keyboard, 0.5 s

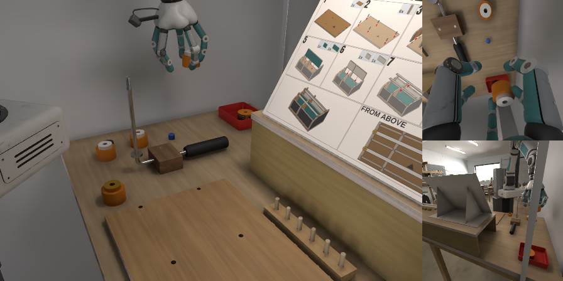R -77 232 915, 9 99 13, 56 -15 81, 78, tips 0 -46 147, 44 -14 146, 28 38 147, -28 38 147, -44 -14 146. Base. Camera 455, 0 45 89, 100 0 0

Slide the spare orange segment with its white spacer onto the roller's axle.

> a10 r57 s6 x15 middle -1 -1 0 ring 1 0 0
